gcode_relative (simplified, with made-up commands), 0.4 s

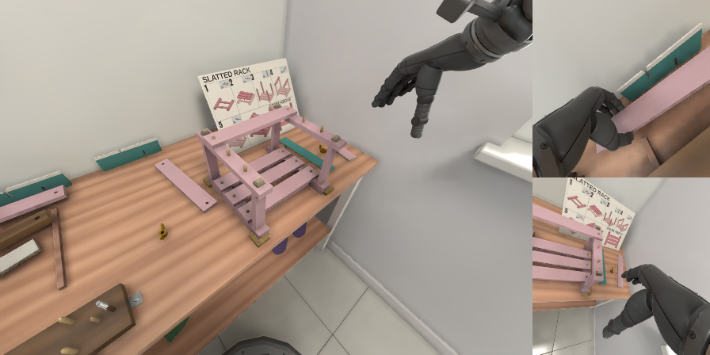R 467 -326 1089, 0 0 -100, 100 0 0, 96, tips 15 -12 123, 21 106 124, 4 106 125, -13 107 122, -28 104 102. L 530 687 817, 3 2 -100, -89 -46 -4, 44, tips 16 -16 124, 20 -75 125, 3 -75 125, -13 -74 122, -27 -72 110. Base. Camera 163 -13 1263, 69 -14 -71, -17 -99 3

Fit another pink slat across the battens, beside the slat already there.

T1 G91 G1 X-0.3 Y-0.2 Z0.1
T2 G91 G1 X-7.2 Y-4.0 Z30.2 A0.0 B0.0 C0.0 S29.1
